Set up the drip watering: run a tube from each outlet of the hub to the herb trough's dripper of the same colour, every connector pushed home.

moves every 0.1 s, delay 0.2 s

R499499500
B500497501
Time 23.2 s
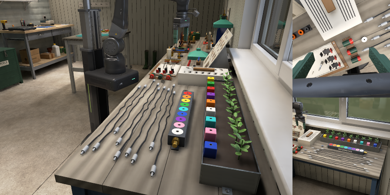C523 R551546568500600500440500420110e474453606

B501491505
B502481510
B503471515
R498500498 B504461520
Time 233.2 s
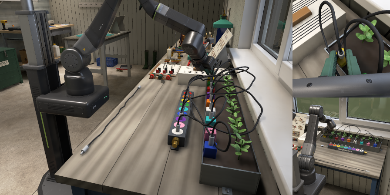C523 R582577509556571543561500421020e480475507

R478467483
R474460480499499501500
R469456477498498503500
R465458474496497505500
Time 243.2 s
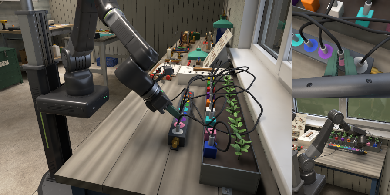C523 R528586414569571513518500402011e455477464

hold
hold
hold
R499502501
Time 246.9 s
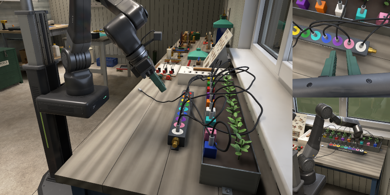C523 R513559423554584500500500400019e439457492

R497491545503516519500
R496494546504517520500
R496497547506518522500
R496501547508519522500
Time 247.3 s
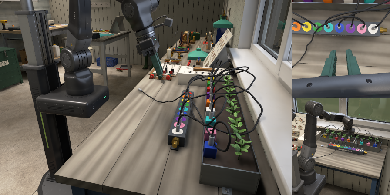C523 R512553442528596494478500402019e437454505

R495505547509520521500
R493507547511520521500
R491509546513519520500
R490512547514519519500
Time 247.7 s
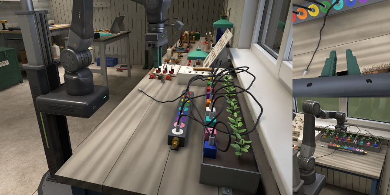C523 R511554462497600501452500413019e444456507

R488515548516519518500
R486520549517519517500
R484526550518520516500
R483532550518519514500
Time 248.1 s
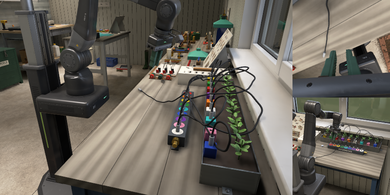C523 R507559481474593525430500429019e453459507

R484538546517517511500
R485540538515514508500
R488540529512511505500
R491536521508507503500
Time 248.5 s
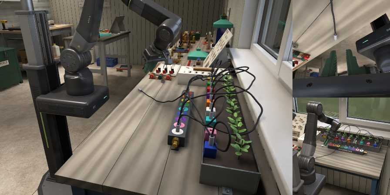C523 R501574501467578553414499449019e463464504

R493531514
R495521508501502500500
R498509503
hold
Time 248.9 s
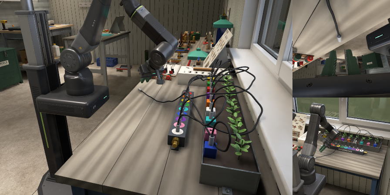C523 R497588509469571563410500456019e471470501

R500500500
hold
hold
hold
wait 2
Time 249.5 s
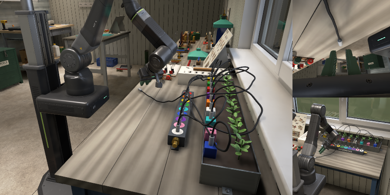C523 R497589510470571564410500457019e471470501

R497504506500499500500
R494508512
R492512518500498500500
R491514520500498500500
R491516519
R493517515500499500500
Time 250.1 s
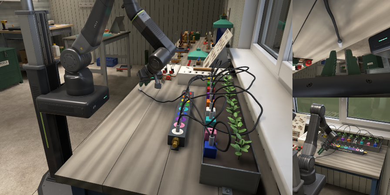C523 R495593515468571563411500455019e474471504

R494516511
R495513508
R497509504
R498505501
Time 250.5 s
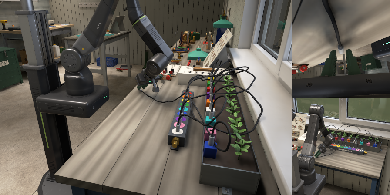C523 R493601521467571562411500454019e479474506

R499502500
hold
R499501500500500500481
hold
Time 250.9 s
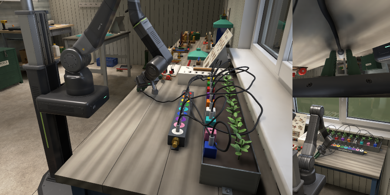C523 R492602522467570563411500454019e480475505

hold
hold
hold
hold
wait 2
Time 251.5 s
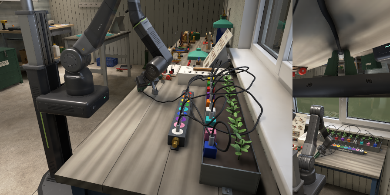C523 R492602522467570563411500454011e480475505

R501489498
R503475494
R505462487499500499500
R508455481498501499500
R512450474496501498500
R515449469493502496500
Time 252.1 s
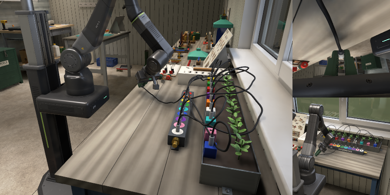C523 R494591518468572562411500454011e469467506

R517449465491502495500
R517450463490502495500
R518452460488503494500
R519454458486503494500
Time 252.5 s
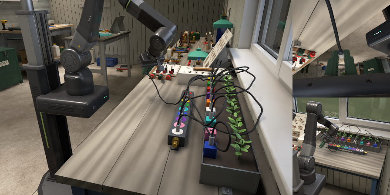C523 R501569504474579555410500457011e454460506

R520455457485503493500
R520457456484503493500
R520459454483504493500
R521462453483504493500
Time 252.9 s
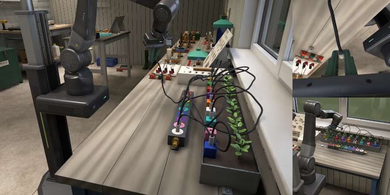C523 R509550486484591538408500461011e446456507

R521464451482504492500
R521467450481504492500
R521470450481504493500
R522474448480504493500
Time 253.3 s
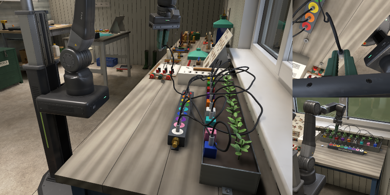C523 R518534465495599514406500466011e445456506

R522478446480504494500
R522482446480504494500
R522487445480504494500
R522491444481504494500
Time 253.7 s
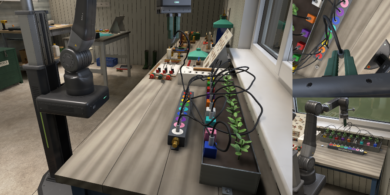C523 R526523442504599486404500472011e450458503

R521497443482504495500
R521503443482503495500
R521511445482503495500
R520518447483503496500
